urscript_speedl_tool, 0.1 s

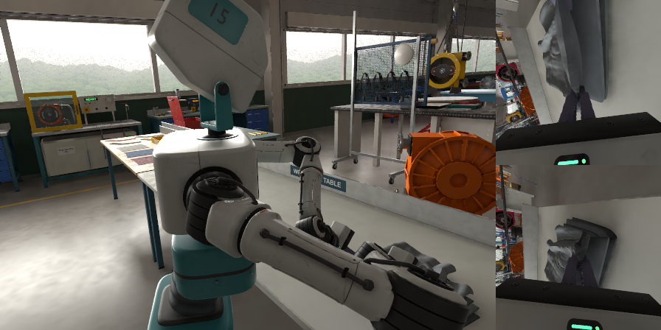R 398 544 689, 63 66 41, -56 75 -35, 8. L 302 545 840, 63 66 40, -56 75 -35, 9. Base. Camera 1417, -1 25 97, 100 5 0

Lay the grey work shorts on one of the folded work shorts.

speedl(in_tool([-0.051, 0.015, 0.004, 0.13, -0.04, -0.04]), a=5) # right
rq_move(244) # right
speedl(in_tool([-0.009, 0.042, 0.005, 0.04, 0.01, -0.02]), a=5) # left
rq_move(246) # left
set_base([0.000, 0.000, 0.00])
